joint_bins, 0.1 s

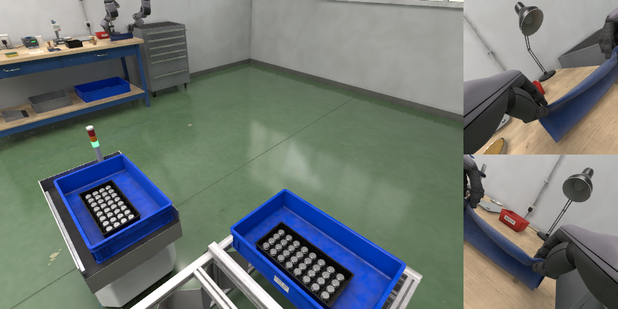R joints 0 -8 78 46 -23 -53, 517 -116 479, 41 24 -88, 85 23 47, 5, tips 16 37 125, 21 57 127, 5 58 126, -11 48 121, -29 50 109. L joints -1 -8 80 42 -24 -49, 516 118 486, 41 -24 -88, -86 23 -46, 1, tips 15 -40 125, 21 -56 127, 5 -55 126, -12 -56 120, -28 -48 110. Torso joints 767. Base. Camera -3012 1079 1046, 65 -51 -56, -62 -78 0

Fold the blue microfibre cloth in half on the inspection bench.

125 134 125 173 131 88 0 128 128 128 128 128 128 128 128 128 128 128 128 128 128 128 125 133 125 169 133 91 0 128 128 128 128 128 128 128 128 128 128 128 128 128 128 128 128 128 128 128
